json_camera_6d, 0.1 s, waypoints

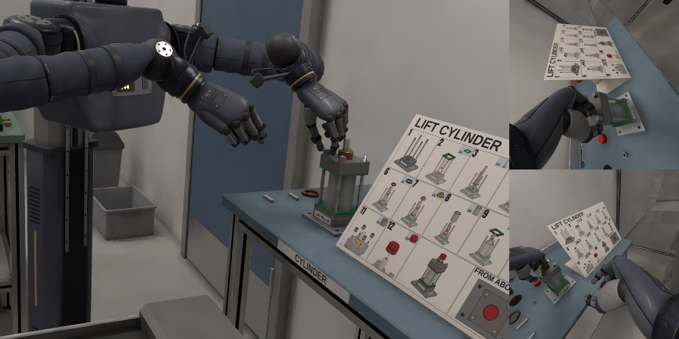R -4 -62 1076, 41 58 70, 73 24 -64, 11, tips 15 28 124, 15 65 125, 6 43 74, -10 40 66, -21 39 59. L 152 -47 1223, 16 87 47, -67 -25 70, 9, tips 15 -30 124, 15 -64 125, 7 -44 73, -10 -41 66, -22 -39 59. Base. Camera 427, 9 -96 -26
{"right": {"position": [-0.004, -0.062, 1.076], "rotation": [0.539, -0.775, 0.329, 0.734, 0.240, -0.636], "gripper": 0.011, "thumb": [0.015, 0.028, 0.124], "index": [0.015, 0.065, 0.125], "middle": [0.006, 0.043, 0.074], "ring": [-0.010, 0.040, 0.066], "little": [-0.021, 0.039, 0.059]}, "left": {"position": [0.152, -0.047, 1.223], "rotation": [-0.725, 0.429, -0.539, -0.669, -0.252, 0.699], "gripper": 0.009, "thumb": [0.015, -0.030, 0.124], "index": [0.015, -0.064, 0.125], "middle": [0.007, -0.044, 0.073], "ring": [-0.010, -0.041, 0.066], "little": [-0.022, -0.039, 0.059]}, "base": [0.000, 0.000, 0.000]}

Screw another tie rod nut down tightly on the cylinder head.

{"right": {"position": [-0.003, -0.061, 1.076], "rotation": [0.544, -0.770, 0.334, 0.732, 0.241, -0.637], "gripper": 0.011, "thumb": [0.015, 0.028, 0.124], "index": [0.015, 0.065, 0.125], "middle": [0.007, 0.043, 0.073], "ring": [-0.010, 0.040, 0.066], "little": [-0.022, 0.039, 0.060]}, "left": {"position": [0.152, -0.047, 1.223], "rotation": [-0.724, 0.434, -0.537, -0.669, -0.253, 0.698], "gripper": 0.003, "thumb": [0.015, -0.034, 0.124], "index": [0.015, -0.060, 0.125], "middle": [0.006, -0.044, 0.074], "ring": [-0.010, -0.041, 0.066], "little": [-0.021, -0.040, 0.059]}, "base": [0.000, 0.000, 0.000]}
